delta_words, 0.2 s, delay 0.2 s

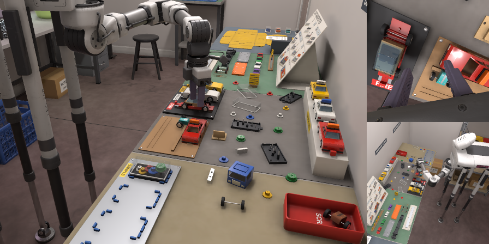R 48 444 988, 1 100 1, 36 0 -93, 51. Base. Camera 1322, 0 47 88, 100 -1 0

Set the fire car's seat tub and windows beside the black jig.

R right 3 down 1 away 36 cw 18
